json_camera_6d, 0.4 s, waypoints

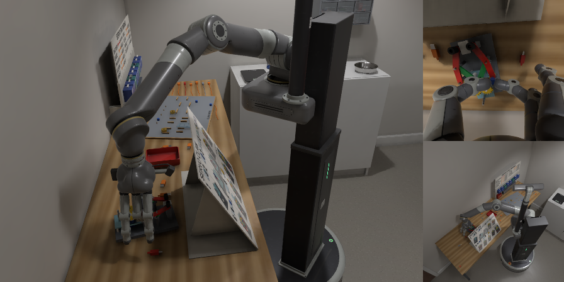R -195 202 1003, 4 85 52, 3 52 -86, 5, tips 0 -17 158, 30 94 176, 0 12 161, -30 95 176. Base. Camera 1611, -4 -87 -50
{"arm": {"position": [-0.195, 0.202, 1.003], "rotation": [0.999, -0.044, 0.004, 0.026, 0.518, -0.855], "gripper": 0.005, "thumb": [0.000, -0.017, 0.158], "index": [0.030, 0.094, 0.176], "middle": [0.000, 0.012, 0.161], "ring": [-0.030, 0.095, 0.176]}, "base": [0.000, 0.000, 0.000]}

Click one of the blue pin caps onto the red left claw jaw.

{"arm": {"position": [-0.194, 0.203, 1.004], "rotation": [0.999, -0.047, 0.018, 0.040, 0.521, -0.853], "gripper": 0.000, "thumb": [0.000, -0.010, 0.154], "index": [0.030, 0.094, 0.176], "middle": [0.000, 0.001, 0.154], "ring": [-0.030, 0.096, 0.176]}, "base": [0.000, 0.000, 0.000]}
